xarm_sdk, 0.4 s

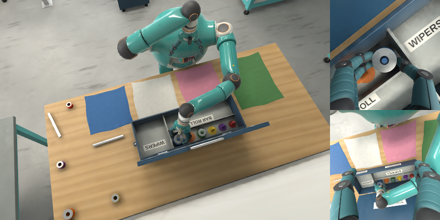R 303 -27 369, 0 0 -100, 0 100 0, 126, tips 0 -75 146, 12 74 147, -12 74 147. L 633 -98 48, 31 -17 -94, -50 -87 -1, 47, tips 0 32 145, 12 -33 146, -12 -32 147. Base. Camera 931 -187 1180, -39 3 -92, 12 99 -2
right.set_servo_cartesian([303.2, -26.9, 369.5, 180.0, 0.0, -180.0])
right.set_gripper_position(850)
right.move_thumb(0.0, -74.9, 145.6)
right.move_index(11.5, 73.6, 146.7)
right.move_middle(-11.5, 73.6, 146.7)
left.set_servo_cartesian([633.3, -98.0, 47.8, -179.5, -20.6, -30.1])
left.set_gripper_position(320)
left.move_thumb(0.0, 31.8, 145.1)
left.move_index(11.5, -33.4, 146.3)
left.move_middle(-11.5, -32.1, 146.5)
base.move(0.0, 0.0, 0.0)

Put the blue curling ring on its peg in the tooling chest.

right.set_servo_cartesian([303.0, -26.9, 369.6, 180.0, 0.0, -180.0])
left.set_servo_cartesian([633.0, -98.4, 37.0, -179.4, -20.6, -30.1])
left.set_gripper_position(219)
left.move_thumb(0.0, 15.5, 140.4)
left.move_index(11.5, -19.5, 143.3)
left.move_middle(-11.5, -18.2, 143.5)
base.move(0.0, -0.1, 0.0)
